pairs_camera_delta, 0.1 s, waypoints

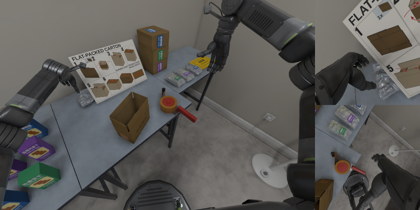R 204 -174 517, -54 78 30, 60 12 79, 96, tips 15 -36 106, 21 130 107, 4 130 108, -12 130 104, -31 125 84. L -495 -110 694, -8 59 80, 61 66 -43, 69, tips 14 -4 125, 22 -89 127, 4 -87 126, -14 -89 123, -29 -89 109. Base. Head -6 46. Camera 1372, 1 -66 -75

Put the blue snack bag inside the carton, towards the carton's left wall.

R: position x=+0 y=+0 z=+0 thumb thumb_x=-1 thumb_y=+0 thumb_z=+0 index index_x=+0 index_y=+0 index_z=+0 middle middle_x=+0 middle_y=+0 middle_z=+0 ring ring_x=+0 ring_y=+0 ring_z=+0 little little_x=+0 little_y=+0 little_z=+0 | L: position x=+6 y=+6 z=+20 rotation rx=-0.5 ry=+0.1 rz=-0.8 grip=+11 thumb thumb_x=+0 thumb_y=+5 thumb_z=-1 index index_x=-1 index_y=-5 index_z=-1 middle middle_x=+0 middle_y=-7 middle_z=-1 ring ring_x=+1 ring_y=-7 ring_z=-1 little little_x=+1 little_y=-7 little_z=-3 | base forward=+0 left=+0 turn_left=+0.0 | head pan=-0.4 tilt=+0.0
